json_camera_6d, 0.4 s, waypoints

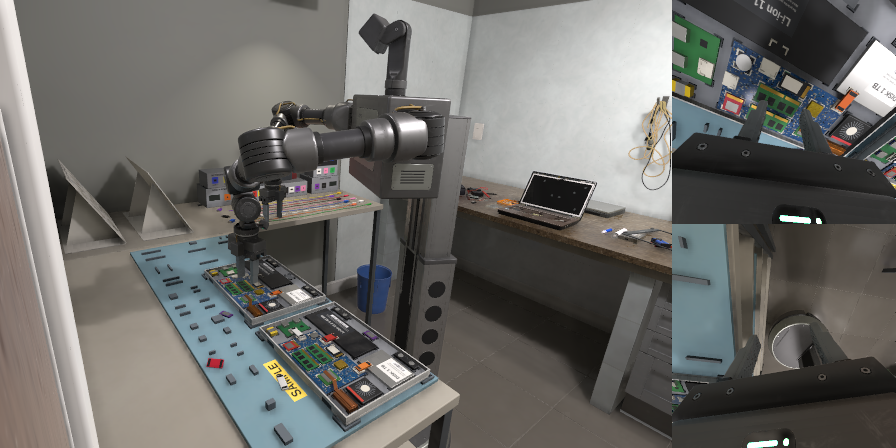R -251 -28 1537, -5 95 32, 51 -25 82, 70. L -254 149 1112, -5 95 32, 79 23 -57, 46. Base. Camera 570, 5 -95 -32
{"right": {"position": [-0.251, -0.028, 1.537], "rotation": [-0.858, -0.200, 0.472, 0.511, -0.248, 0.823], "gripper": 0.070}, "left": {"position": [-0.254, 0.149, 1.112], "rotation": [0.614, -0.220, 0.758, 0.788, 0.234, -0.570], "gripper": 0.046}, "base": [0.000, 0.000, 0.000]}

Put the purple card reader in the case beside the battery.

{"right": {"position": [-0.251, -0.028, 1.537], "rotation": [-0.858, -0.200, 0.472, 0.511, -0.248, 0.823], "gripper": 0.070}, "left": {"position": [-0.285, 0.195, 0.997], "rotation": [0.466, -0.253, 0.848, 0.883, 0.191, -0.428], "gripper": 0.046}, "base": [0.000, 0.000, 0.000]}
